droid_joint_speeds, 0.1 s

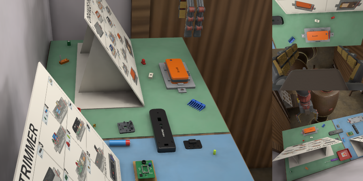R joints 52 5 36 101 1 38 -39, 339 -386 969, 1 0 -100, -23 -97 0, 130. Torso joints 250. Base. Camera 839 571 1418, -29 -80 -53, -94 33 2

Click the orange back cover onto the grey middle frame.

[0.00, 0.02, 0.00, -0.02, 0.00, 0.01, 0.00, 0.01, 0.000, 0.000, 0.000, 0.00]
